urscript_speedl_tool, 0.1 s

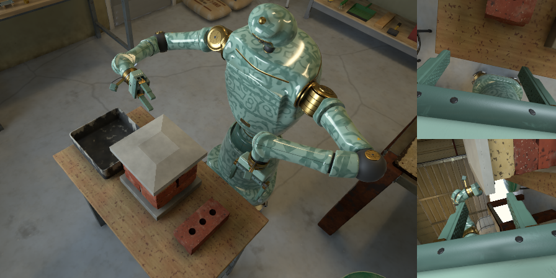R -150 802 800, 61 22 -76, -19 97 13, 62. L 213 909 517, -15 97 -16, -72 0 70, 110. Base. Camera 1762, 7 78 62, 100 -9 0

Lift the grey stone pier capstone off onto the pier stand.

speedl(in_tool([0.004, 0.003, 0.012, -0.07, -0.06, 0.03]), a=5) # right
rq_move(111) # right
speedl(in_tool([0.000, 0.000, 0.000, 0.00, 0.00, 0.00]), a=5) # left
rq_move(0) # left
set_base([0.000, 0.000, 0.00])
